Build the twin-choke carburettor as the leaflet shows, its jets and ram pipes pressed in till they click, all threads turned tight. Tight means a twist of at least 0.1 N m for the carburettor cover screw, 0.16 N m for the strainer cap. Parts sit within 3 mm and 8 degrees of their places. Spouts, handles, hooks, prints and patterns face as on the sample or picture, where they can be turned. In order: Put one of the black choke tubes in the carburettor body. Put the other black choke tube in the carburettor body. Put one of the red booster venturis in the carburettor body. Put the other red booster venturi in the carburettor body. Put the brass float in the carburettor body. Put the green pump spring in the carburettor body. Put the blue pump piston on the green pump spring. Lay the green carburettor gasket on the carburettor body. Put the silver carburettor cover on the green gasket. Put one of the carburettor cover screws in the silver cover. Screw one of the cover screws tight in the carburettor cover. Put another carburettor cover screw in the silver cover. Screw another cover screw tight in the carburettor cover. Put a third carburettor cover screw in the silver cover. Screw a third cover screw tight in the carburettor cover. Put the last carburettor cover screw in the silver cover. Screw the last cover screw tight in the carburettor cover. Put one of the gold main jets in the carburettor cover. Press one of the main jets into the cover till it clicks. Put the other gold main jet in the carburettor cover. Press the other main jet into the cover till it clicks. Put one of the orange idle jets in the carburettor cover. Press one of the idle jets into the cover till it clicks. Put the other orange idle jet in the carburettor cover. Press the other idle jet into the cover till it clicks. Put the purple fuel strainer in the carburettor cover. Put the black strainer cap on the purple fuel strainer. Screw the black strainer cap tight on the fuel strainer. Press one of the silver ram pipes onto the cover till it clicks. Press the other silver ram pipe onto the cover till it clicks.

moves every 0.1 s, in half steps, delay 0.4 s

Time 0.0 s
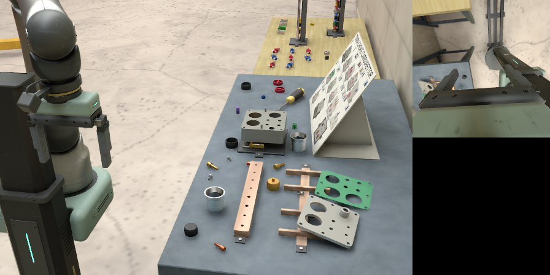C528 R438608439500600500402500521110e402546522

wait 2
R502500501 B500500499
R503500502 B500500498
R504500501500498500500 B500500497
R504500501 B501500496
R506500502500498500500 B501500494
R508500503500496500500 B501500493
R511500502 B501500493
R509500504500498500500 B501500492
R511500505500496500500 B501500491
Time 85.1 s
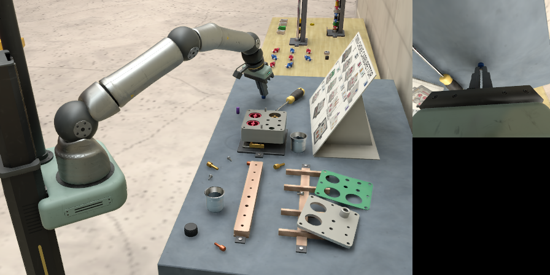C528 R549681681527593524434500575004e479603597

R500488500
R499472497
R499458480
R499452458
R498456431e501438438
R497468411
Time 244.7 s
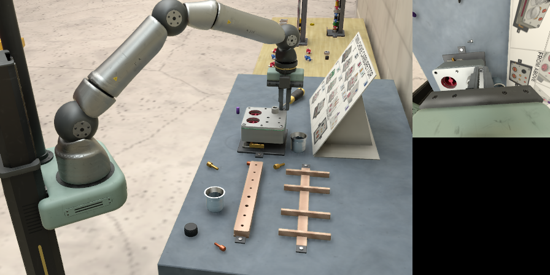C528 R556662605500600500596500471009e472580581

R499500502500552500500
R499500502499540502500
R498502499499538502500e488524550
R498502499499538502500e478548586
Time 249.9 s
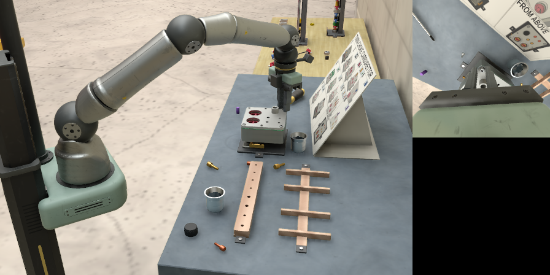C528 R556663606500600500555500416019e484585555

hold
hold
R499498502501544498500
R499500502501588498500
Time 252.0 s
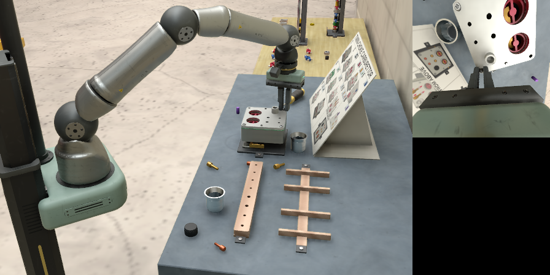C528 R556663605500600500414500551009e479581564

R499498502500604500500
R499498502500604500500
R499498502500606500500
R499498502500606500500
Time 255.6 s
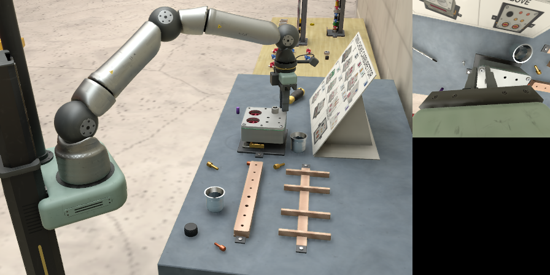C528 R556663606500600499510499401018e467590602

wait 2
R500490500
R500482500500492500500e497498501
R500486500500456500500e499492494
R500496500500416500500e502488487
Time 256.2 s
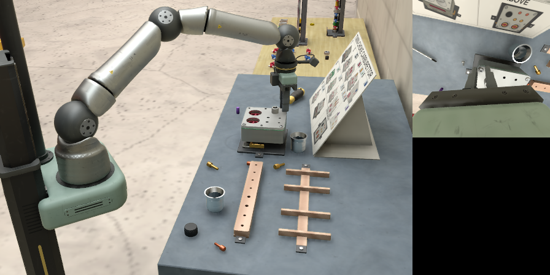C528 R556663605500600499510499401018e467590602

R501498498502396501500
R500500500499394502500
R500500500500394500500
R499500502500394500500
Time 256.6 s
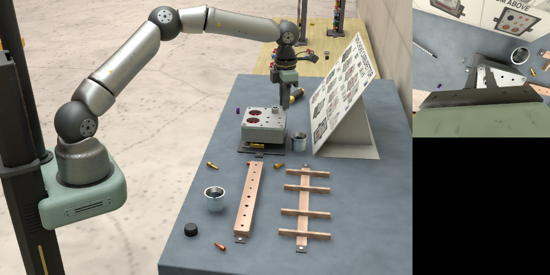C528 R556660606500600499525499403018e467589601

R500500500500392500500
R500500500500392500500
R498500499499394502500
R500498500499394502500
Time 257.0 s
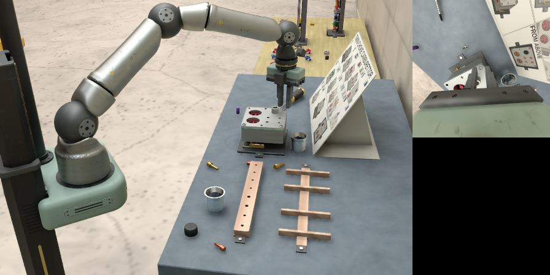C528 R556660605500600500587499450018e468585596

R500500500500394500500
R500500500500394500500e506492485
R500500500499392502500
R500500500499392502500
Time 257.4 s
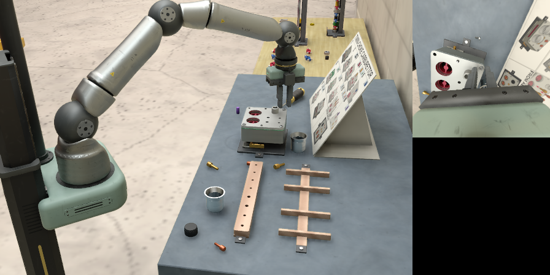C528 R556660605500600499596500529018e469582591

R500500500502394501500
R500500500502394501500
R501500498500394500500
R500500500500394500500
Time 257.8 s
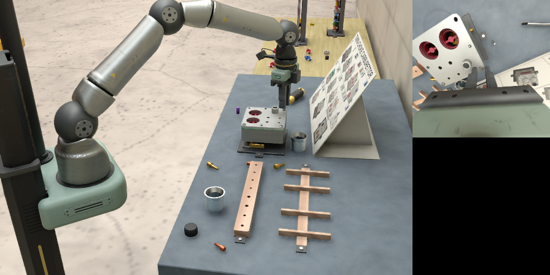C528 R556660605500600499544501590018e470581587

R499500502500394500500
R500500500500394500500
R500500500500394500500
R500500500500394500500
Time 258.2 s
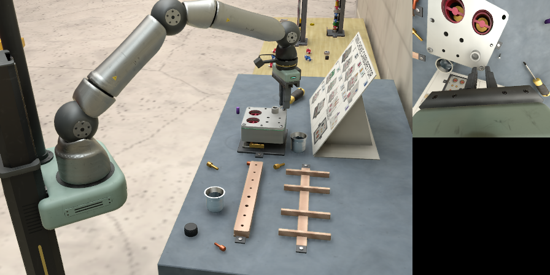C528 R556660605500600500465500594018e472579581

R500500500500392500500
R500500500499398502500
R500500507497430501500
R499498516498462499500
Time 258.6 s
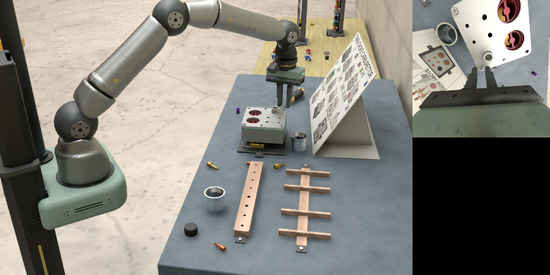C528 R556660605500600500408500539018e474579576

R496494527497472501500
R496494531497468501500
R496494534497464501500
R496494534496464502500
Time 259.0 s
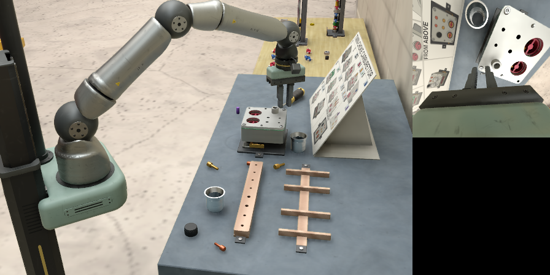C528 R556660606500600499405500470018e476579572

R498498532496464502500
R497500529496464502500
R496504524497464501500
R499512519497464501500
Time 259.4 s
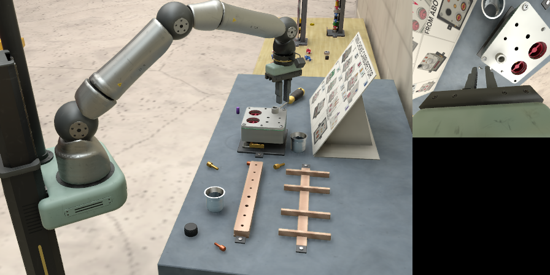C528 R556658612500600497415499447018e476581575

R498516513496464502500
R499524509496464502500
R499530504496464502500e505512511
R500532500496464502500
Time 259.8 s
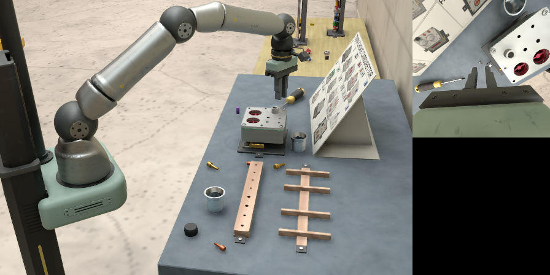C528 R555659619500600494433496426018e478584578

R500534500495464504500
R501536498497464505500
R500538500497464505500
R501534498496468502500
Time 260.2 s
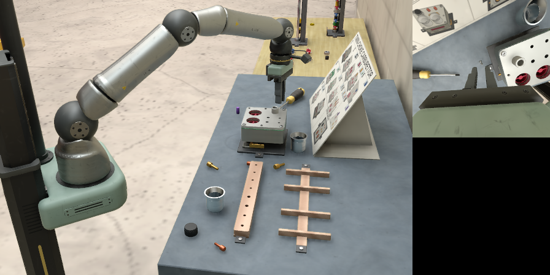C528 R555664621500600491456492410018e479587580

R500534500499478502500
R500530500499490502500
R500516500
R500504500500500500500
